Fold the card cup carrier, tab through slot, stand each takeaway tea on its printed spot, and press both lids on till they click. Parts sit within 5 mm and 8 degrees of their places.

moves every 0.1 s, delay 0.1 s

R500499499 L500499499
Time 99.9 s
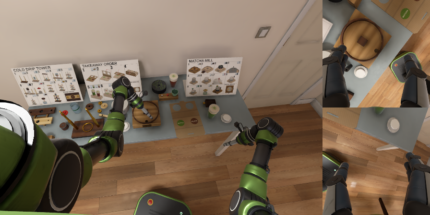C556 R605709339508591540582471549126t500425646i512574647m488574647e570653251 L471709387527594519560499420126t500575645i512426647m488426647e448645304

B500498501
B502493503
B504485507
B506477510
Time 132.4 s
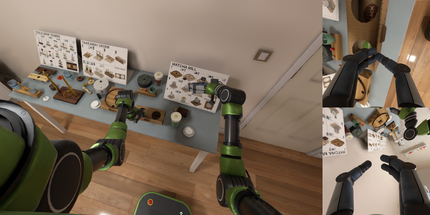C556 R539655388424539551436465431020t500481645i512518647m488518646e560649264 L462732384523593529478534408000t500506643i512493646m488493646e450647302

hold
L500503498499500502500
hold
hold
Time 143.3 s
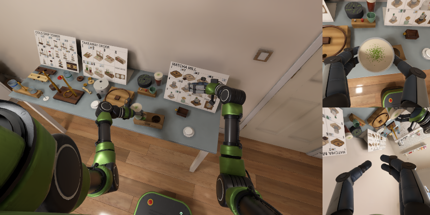C556 R539655388424539551436465431020t500481645i512518647m488518646e560649264 L460709388531570564590500456061t500539645i512460646m488462646e445655278

L510527516
L504532506
L502533500
L500534498
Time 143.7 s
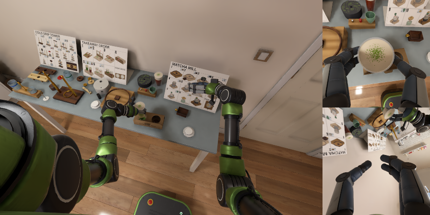C556 R539655388424539551436465431020t500481645i512518647m488518646e560649263 L463718393531570564590500456061t500539645i512460646m488462646e444654283

L500533498
L500530498
L500524499
L500519499
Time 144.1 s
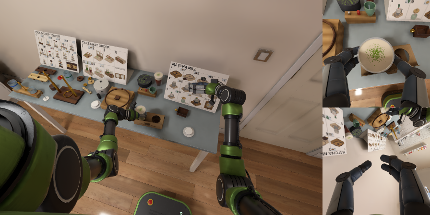C556 R539655388424539551436465431020t500481645i512518647m488518646e560649264 L463729393531570564590500456061t500539645i512460646m488462646e444652289

L500514498
L500509498
Lt500484497i500513498m500513498
Lt500495500i500504500m500504500
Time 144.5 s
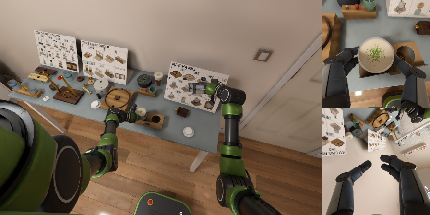C556 R539655388424539551436465431020t500481645i512518647m488518646e560649264 L463734393531570564590500456061t500539645i512460646m488462646e443651291

L501500498t500501500i500499500m500499500
Lt500502500i500498500m500498500
Lt500503500i500497500m500497500
Lt500504500i500496500m500496500
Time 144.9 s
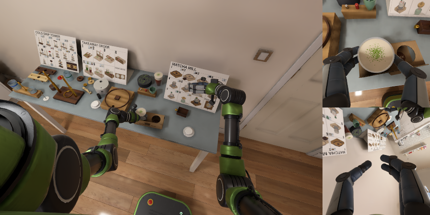C556 R539655388424539551436465431020t500481645i512518647m488518646e560649264 L463734393531570564590500456066t500542645i512458647m488459647e443651291

Lt500511500i500490500m500490500
Li500492500
Lt500507500
hold
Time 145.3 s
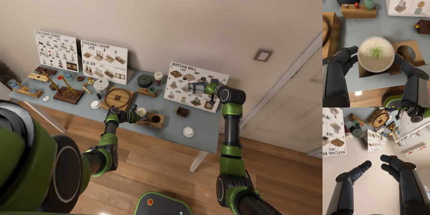C556 R539655388424539551436465431020t500481645i512518647m488518646e560649264 L463734393531570564590500456083t500551645i512450647m488451647e443651291

hold
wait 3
R502504499496506511500t500491500i500509500m500509500 L495488489
R504509500492513521500t500483500i500518500m500517500 L491477479t500495500i500504500m500504500
R506513500488518530500t500476500i500525500m500524500 L489467471t500488500i500512500m500512500
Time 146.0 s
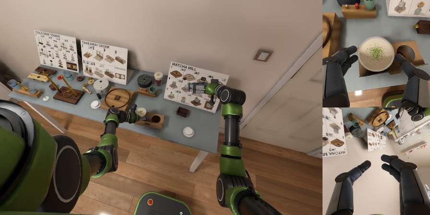C556 R539656388423534554436457436034t500473645i512525647m488525647e560650263 L462732391531570564590500456085t500551645i512449647m488450647e444652287

R507514500487520533500t500473500i500528500m500527500 L491460470t500488500i500512500m500512500
R507514500487521534500t500479500i500522500m500522500 L504453478501501500500t500499500i500501500m500501500
R506515501486521534500 L517448487501502499500t500493500i500505500m500505500
R506516501486521534500 L528444496502503499500t500496500
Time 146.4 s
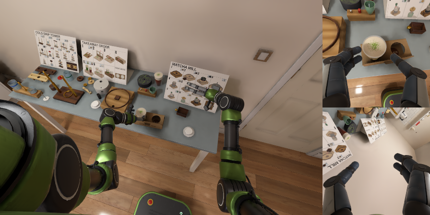C556 R541660389427515567445428458088t500447646i512552647m488552647e560651260 L461718384532570564590500456068t500543645i512458647m488458647e446656275

R505515502486521533500 L534443500501503499500t500493500
R505515501486521533500 L536443502501503499500t500487498i500511499m500511499
R505514501487522533500 L537443502501504499500t500501500i500501500m500501500
R505514501487522533500 L537443502502504499500t500503500
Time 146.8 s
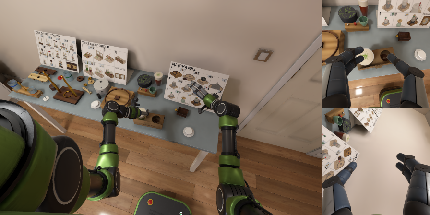C556 R543664390441503581469407480091t500445645i512554647m488554647e559652256 L472700384534569564588500453048t500532645i512466646m488467646e448656271

R505515501486522534500 L537442502502504499500
R505515501486522534500 L538442502502503499500
R505514501486522533500 L538442503501503499500
R505514502486522533500 L537443503501503499500
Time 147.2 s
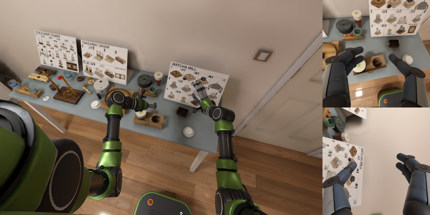C556 R545669391463498593503400499091t500445645i512554647m488554647e558653253 L484682386537568563586500450057t500538645i512463647m488464647e449656273

R505514502486522533500 L535446503501503499500
R505514502486522533500 L526461501501503499500
R504514501486522533500 L515476500
R504514502486522533500
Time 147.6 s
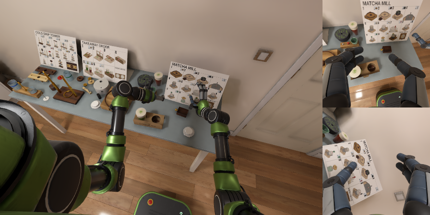C556 R547674393486504599539408509091t500445645i512554647m488554647e556654252 L493669386539567563585500447057t500538645i512463647m488464647e450655278

R504513502485522533500
R505513503485522533500
R505513503485522533500
R506513503485523533500
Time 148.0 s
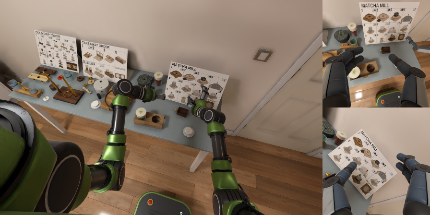C556 R549679394506518598571430509091t500445645i512554647m488554647e556653254 L494668386539567563585500447057t500538645i512463647m488464647e451655278

R506512503485523532500
R505511503485523532500
R505512503485522532500
R505512503485522532500
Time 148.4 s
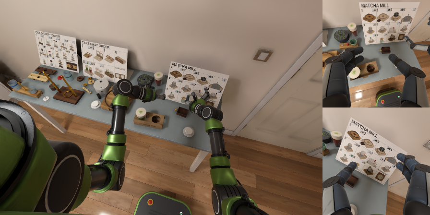C556 R551684395521542589593463496091t500445645i512554647m488554647e555652258 L493668386539567563585500447057t500538645i512463647m488464647e451655278

R506511504485522532500
R507512504484523532500
R507510504485522530500
R505508502488516522500
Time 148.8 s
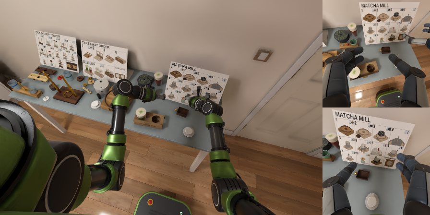C556 R553688396523561576597490478091t500445645i512554647m488554647e556650263 L493668386539567563585500447057t500538645i512463647m488464647e451655278

R502503500493509513500
hold
hold
hold
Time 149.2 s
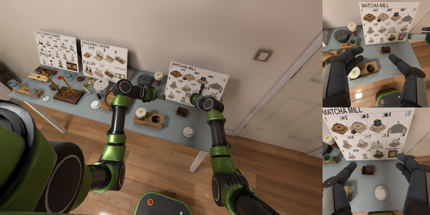C556 R554689396521568570596500471091t500445645i512554647m488554647e556649265 L493668386539567563585500447057t500538645i512463647m488464647e451655278

hold
hold
B503504500
B508512500
B514522501
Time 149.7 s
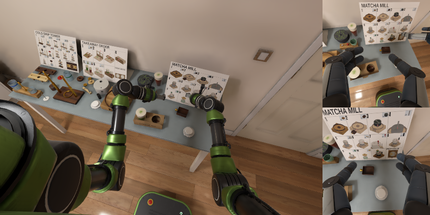C556 R553689397521568570596500471091t500445645i512554647m488554647e555649267 L493668387539567563585500447057t500538645i512463647m488464647e449655280

B519530501
B524538501
B528545501
R498500500 L498500500 B531551502
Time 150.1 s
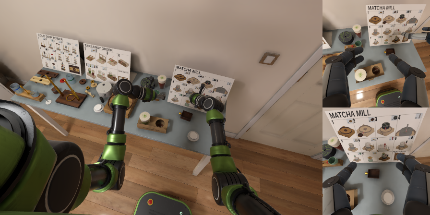C556 R553689397521568570596500471091t500445645i512554647m488554647e553649269 L493668387539567563585500447057t500538645i512463647m488464647e448655281

B534554502
B536557501
B537559501
B538560502
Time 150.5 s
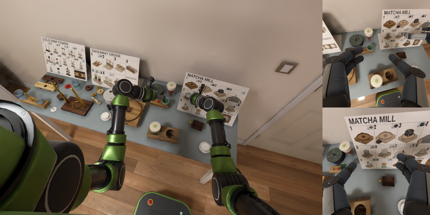C556 R554689397521568570596500471091t500445645i512554647m488554647e553649269 L493668387539567563585500447057t500538645i512463647m488464647e448655281

B537559502
B535556502
B533552502
B530547502
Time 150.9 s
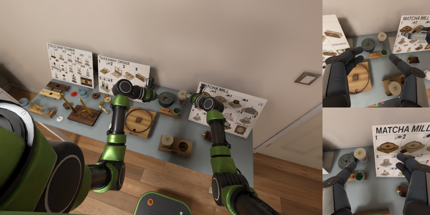C556 R554689396522568570596500471091t500445645i512554647m488554647e555649267 L494668386540567563585500447057t500538645i512463647m488464647e449655279

B525540501
B520533501
B516525501
B511516500
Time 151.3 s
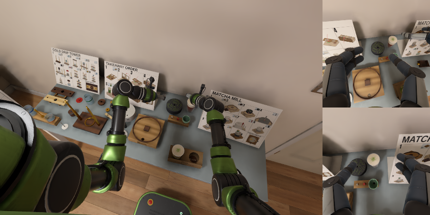C556 R554689396522568570596500471091t500445645i512554647m488554647e556649265 L494668386540567563585500447057t500538645i512463647m488464647e451655277

B505507500
hold
hold
hold
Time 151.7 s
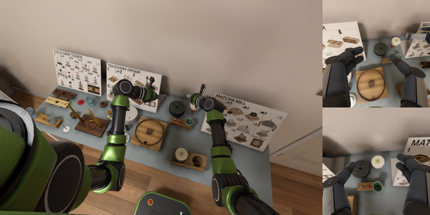C556 R554689396522568570596500471091t500445645i512554647m488554647e557649264 L494668386539567563585500447057t500538645i512463647m488464647e451655277

hold
hold
hold
hold
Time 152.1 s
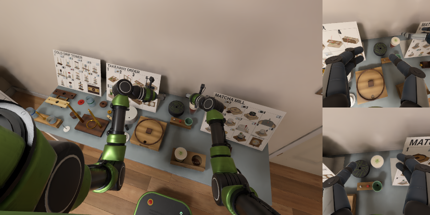C556 R554689397521568570596500471091t500445645i512554647m488554647e556649266 L493668387539567563585500447057t500538645i512463647m488464647e451655278

hold
hold
R501500498 L501500498
R500505499e500505502 L500505499e500506502
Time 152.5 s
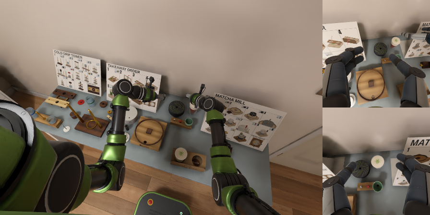C556 R554689397521568570596500471091t500445645i512554647m488554647e556649265 L493668386539567563585500447057t500538645i512463647m488464647e451655278

R500513500e500513502 L500513500e500513502
R500522500e500521502 L500522500e500522502
R500529499e500526502 L500530499e500527500
R500533499e500528501 L500533498e500529500
